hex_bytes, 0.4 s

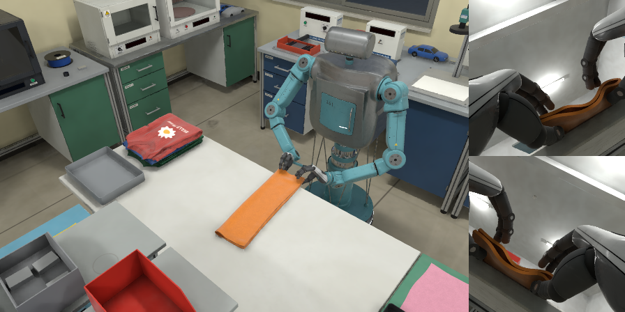R 183 1182 1445, -40 16 -90, -6 -99 -15, 24, tips 15 27 125, 21 65 126, 4 67 125. L 249 1181 1377, -91 16 -38, 15 99 6, 27, tips 15 -25 124, 21 -69 125, 5 -66 125. Base. Camera 1204, -3 60 80, 100 4 0

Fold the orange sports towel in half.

8017DD8078717FE7FEE998028448018007A88028007B68017FE8228047978017F3D4B8027C980180083B80080084A801800800800
